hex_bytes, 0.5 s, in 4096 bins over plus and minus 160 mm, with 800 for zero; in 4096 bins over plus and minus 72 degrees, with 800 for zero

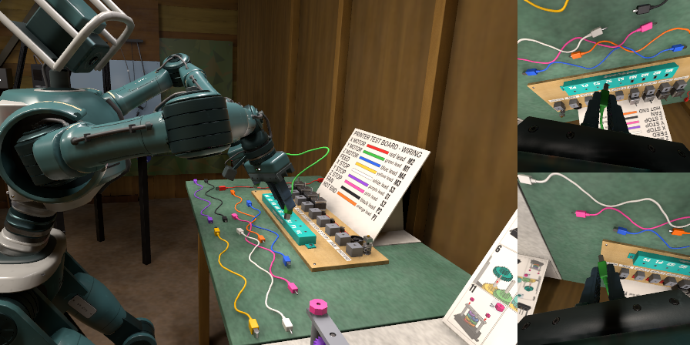R 73 296 856, 47 88 6, -54 23 81, 13. L 2 298 1075, 44 88 18, 7 -23 97, 13. Base. Camera 467, 1 25 97, 100 -3 0

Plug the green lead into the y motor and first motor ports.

5D99128417F8661A31FFF6E09298497FE66D5BEFFD800800800
